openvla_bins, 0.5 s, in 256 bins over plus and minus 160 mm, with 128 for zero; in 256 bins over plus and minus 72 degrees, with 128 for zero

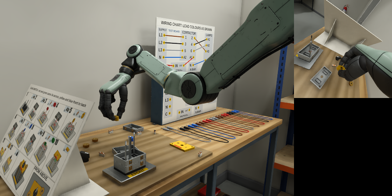R -122 66 923, 2 99 13, -80 9 -60, 12, tips 20 41 148, 30 73 150, 8 72 150, -13 51 67. Base. Camera 399, 2 -98 -19

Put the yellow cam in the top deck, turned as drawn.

128 128 128 128 128 128 0 128 128 128 128 128 128 128 128 128 128 128 128 32 128 128
